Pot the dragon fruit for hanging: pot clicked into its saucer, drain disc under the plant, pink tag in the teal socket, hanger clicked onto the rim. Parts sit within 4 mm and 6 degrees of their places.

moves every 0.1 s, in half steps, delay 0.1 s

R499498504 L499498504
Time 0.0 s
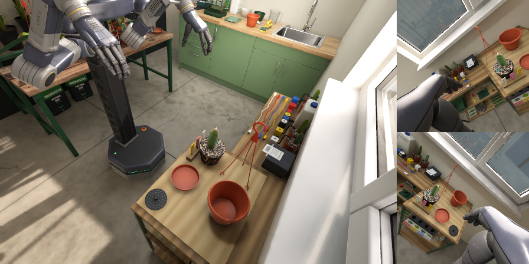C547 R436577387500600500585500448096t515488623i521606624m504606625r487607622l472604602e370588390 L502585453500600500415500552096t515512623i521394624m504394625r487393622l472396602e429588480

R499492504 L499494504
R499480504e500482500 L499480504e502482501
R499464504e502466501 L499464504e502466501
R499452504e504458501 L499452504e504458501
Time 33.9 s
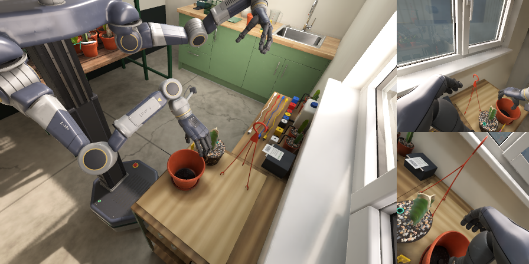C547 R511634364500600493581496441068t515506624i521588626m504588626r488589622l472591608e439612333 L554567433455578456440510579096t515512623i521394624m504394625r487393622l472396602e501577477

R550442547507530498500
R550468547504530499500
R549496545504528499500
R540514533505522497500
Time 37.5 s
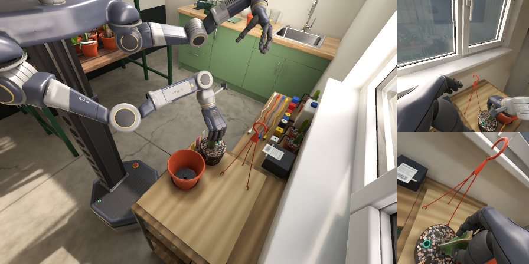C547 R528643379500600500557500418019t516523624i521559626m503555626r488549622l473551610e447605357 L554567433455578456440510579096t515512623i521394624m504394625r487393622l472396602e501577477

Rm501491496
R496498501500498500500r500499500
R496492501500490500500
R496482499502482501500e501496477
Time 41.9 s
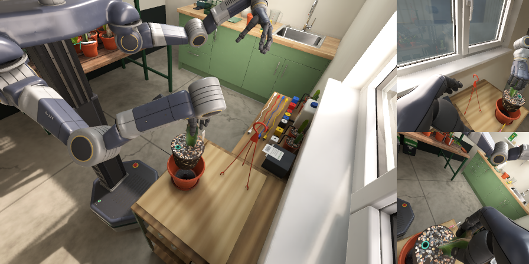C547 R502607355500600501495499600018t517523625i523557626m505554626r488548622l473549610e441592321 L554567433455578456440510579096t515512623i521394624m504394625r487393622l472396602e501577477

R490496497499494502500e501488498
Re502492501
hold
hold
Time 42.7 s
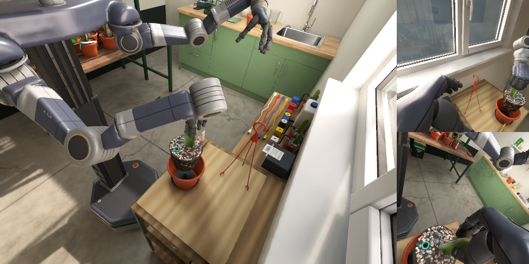C547 R501608355500600501491499600017t516523625i523557626m504554626r488548622l473549610e440592320 L554567433455578456440510579096t515512623i521394624m504394625r487393622l472396602e501577477

R496560499502492494500e487524490
R498576499502492494500e485536495
R498580499
R496580499501498498500
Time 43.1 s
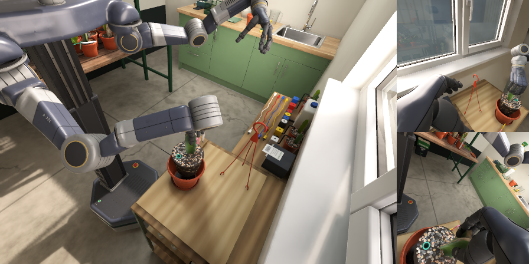C547 R501623355503600502485498599017t516523625i522556626m503553625r488548622l473549610e437600318 L554567433455578456440510579096t515512623i521394624m504394625r487393622l472396602e501577477

R496568499
R496550499
R496528501
R496508501498500499500
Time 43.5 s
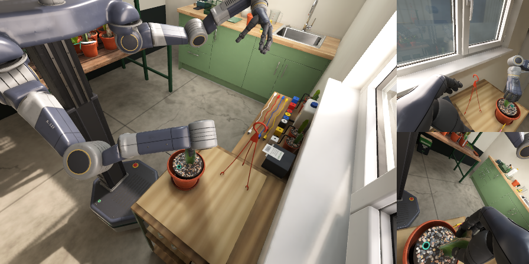C547 R502637354504600502485498599017t516523625i522556626m503553625r488548622l473549610e434606319 L554567433455578456440510579096t515512623i521394624m504394625r487393622l472396602e501577477

hold
hold
hold
hold
hold
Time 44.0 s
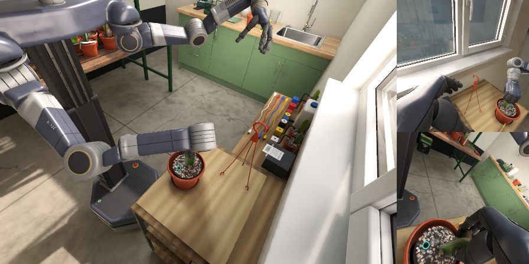C547 R502638355504600502485499599017t516523625i522556626m503553625r488548622l473549610e434606319 L554567433455578456440510579096t515512623i521394624m504394625r487393622l472396602e501577477

R494494500
hold
Rt499519495i498489496
hold
hold
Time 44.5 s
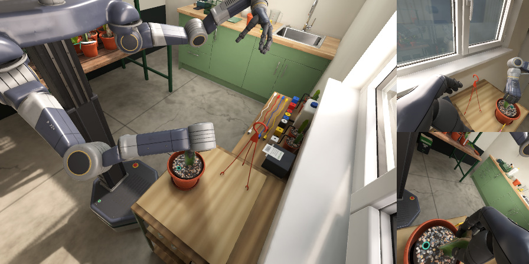C547 R501638355504600502485499599017t516523625i522557626m503553625r488548622l473549610e434606319 L554567433455578456440510579096t515512623i521394624m504394625r487393622l472396602e501577477

R494496500
R489500501
hold
R494500500
R496504501
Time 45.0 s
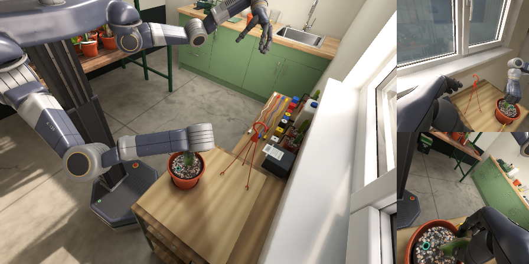C547 R501639355504600502485499599017t516523625i522557626m503553625r488548622l473549610e434607319 L554567433455578456440510579096t515512623i521394624m504394625r487393622l472396602e501577477

R496506501
R496502499
hold
hold
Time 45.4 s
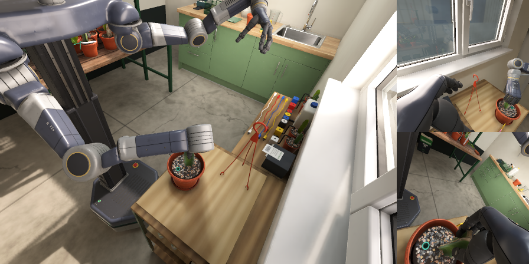C547 R501639355504600502485499599017t515523625i522556626m503553625r488548622l473549610e433608319 L554567433455578456440510579096t515512623i521394624m504394625r487393622l472396602e501577477

hold
R496496501
R494490500
R492486504
R490482505
hold
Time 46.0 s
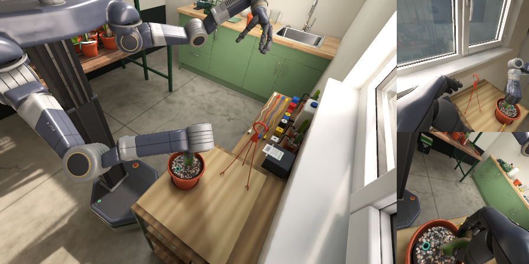C547 R500639355504600502485499599017t515523625i522557626m503553625r488548622l473549610e433608319 L554567433455578456440510579096t515512623i521394624m504394625r487393622l472396602e501577477

hold
R496494501
hold
hold
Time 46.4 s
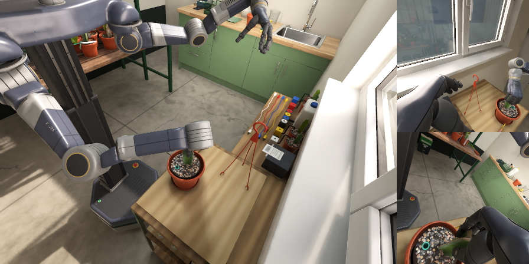C547 R500638355504600502485499599017t515523625i522557626m503553625r488548622l473549610e433608318 L554567433455578456440510579096t515512623i521394624m504394625r487393622l472396602e501577477

R500498500
R503500497
R501500498
R498500499
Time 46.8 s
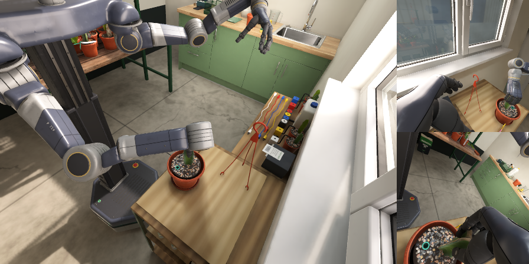C547 R500638355504600502485499599017t515523625i522557626m503553625r488548622l473549610e434607319 L554567433455578456440510579096t515512623i521394624m504394625r487393622l472396602e501577477

R496504499t498519495m502490495
R496506499
hold
hold
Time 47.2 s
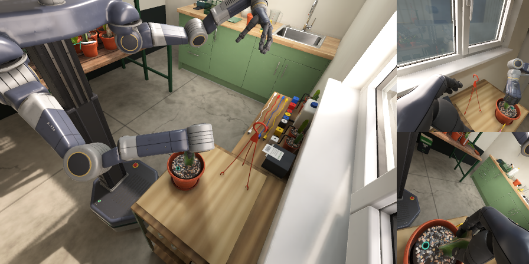C547 R501640355504600502485499599017t515523625i522557626m503553625r488548622l473549610e434608319 L554567433455578456440510579096t515512623i521394624m504394625r487393622l472396602e501577477

Rm502491496
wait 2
Lr500502500
Li501500500m501500500r500520501l501508504
R494502500 Li502500500r501551487l503537506
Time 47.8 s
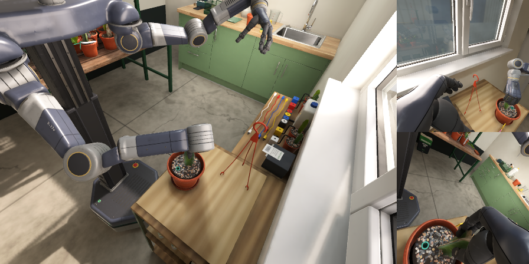C547 R501640355504600502485499599017t516523625i522557626m504553626r488548622l473549610e434608319 L554567433455578456440510579096t515512623i521394624m504394625r487394622l472396602e501577477

Li502500500m502500500r502562457l507561486
Lr502541448l506553460
Lr502514463l504526456
Lr501501487l500503474
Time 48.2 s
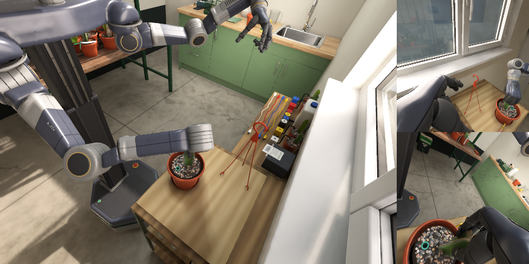C547 R501640355504600502485499599017t516523625i522557626m504553625r488548622l473549610e433608319 L554567433455578456440510579096t515512623i523394624m506394625r490460576l479461579e501577477

Ll500500492
R494506498t498515497i498491497m501494497 L492502498t500496501i501507501m500504500r500500496l500499495
Rt499505499i499497499m500498499 L485522489t500488501i501515501m500512500
R495504496t500499500i500501500m500501500r500501500l500501500 L474546477i500514501m500512500
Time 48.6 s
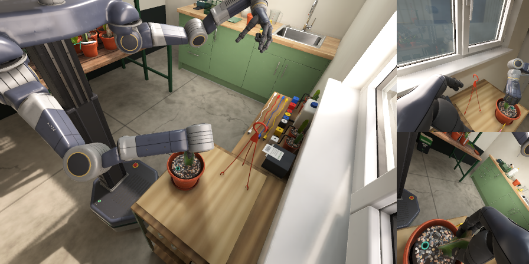C547 R501640355504600502485499599017t516523625i522557626m504553625r488548622l473549610e433608319 L553568433455578456440510579096t515510624i524399625m506396625r490460568l478461561e501580478

R497504495t500498500i500502500m500502500r500503500l500503500 L466568466500498500500t500487500i500511500m500512500
R497504495500500500500t500497500i500504500m500504500r500504500l500504500 L462580461t500488500i500511500m500512500
R497502495t500496499i500504499m500505500r500505500l500505500 L458586460t500487500i500511500m500512500
Rt500492499i500516499m500520500r500520501l500516500 L458586460499498502500t500487500i500511500m500512500e467590498
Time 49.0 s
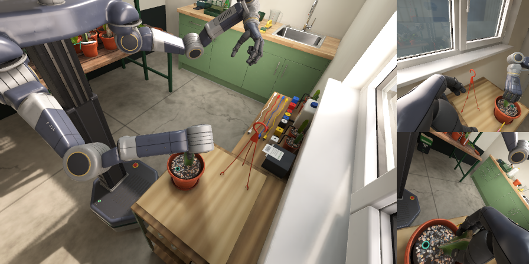C547 R501640355504600502485498599023t515520625i523560626m503556625r488551622l473553609e433608319 L546584425456578455439510578063t515493624i524416626m506413625r490460566l478461560e496601478

R497500495t500490499i500523498m500526499r500523500l499523501 L457584462t500495500i500505500m500505500e463582497
R497494495t500495500i498519499m501522499 L457584462t500497500i500503500m500505500e461578492
R497470497500508500500t500501500i498506500m501507500r500511499l501512499e501484490 L457584462500498500500t500497500m500504500e458574487
R496446499500518500500i499498501m500499501r500507500l500507499 L457586462i500504500m500502500e454570486
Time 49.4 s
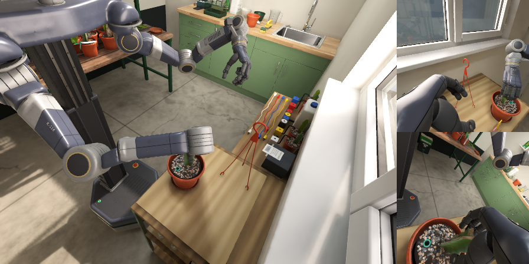C547 R501640354504600502485499599054t515511624i522581624m504580624r488572622l472574611e433608319 L539600418456577455438510578048t515485624i524424626m506421625r490460566l478461560e490614477

R498432499500522500500r500504500 L457586462499498502500t501483497i499509498m500508498r500499498l501500498
R504438499499524502500m500498500 L458586460t500496499i500502499m500503499r500499500l501500500
R526474491499528502500t499501500i500499500 L460584460t500503500i500497500m500499500r500500501
R549514478499530502500 L460584460500498500500
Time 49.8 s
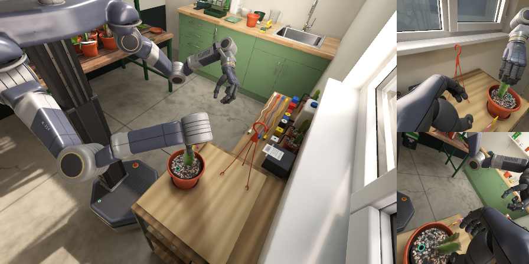C547 R502627353503600501503499600050t515514624i521579625m504579625r488579622l472581610e434603316 L529622408455577454437510577032t516475623i523429624m506428624r490460565l479461559e476633472

R561536458499534502500 L460586460
R563538438500536500500 L460586460i500499500
R548528419500536500500 L459582462500498500500
R529522406500536500500 L461574465e447530481
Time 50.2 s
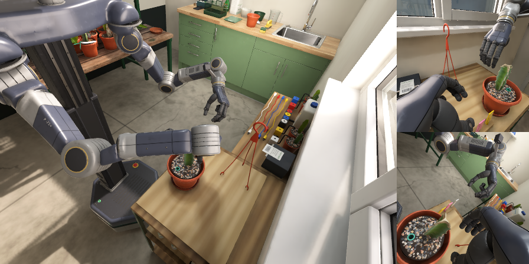C547 R514633345502600500525499597049t515515624i521578625m504579625r488579622l472581610e436601318 L522639401456576453436510576042t515482624i524425625m506425625r490460566l479461560e466641468

R504532407498534499500 L468558473
R484546417498532499500 L478540483
R477544438500526500500e463528470 L488520490
R481530461500518500500 L495506496
